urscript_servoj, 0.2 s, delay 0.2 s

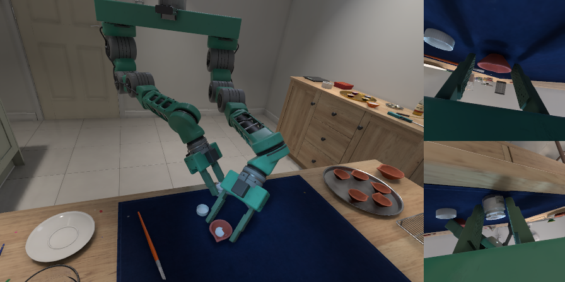R joints -34 31 59 7 33 -67 -4, 616 237 15, 40 53 -75, -79 61 0, 39. L joints 10 37 46 14 61 -82 -33, 758 228 18, 53 -48 -70, 67 74 0, 64. Torso joints 61. Base. Camera 1109 142 464, -87 8 -49, 3 99 12
servoj([-0.5890, 0.5357, 1.0226, 0.1276, 0.5781, -1.1768, -0.0624]) # right
rq_move(160) # right
servoj([0.1701, 0.6412, 0.8012, 0.2450, 1.0593, -1.4328, -0.5804]) # left
rq_move(98) # left
set_torso([0.061])
set_base([0.000, 0.000, 0.0000])

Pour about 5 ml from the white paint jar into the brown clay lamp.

rq_move(186) # right
rq_move(132) # left
set_base([0.000, 0.000, -0.0003])
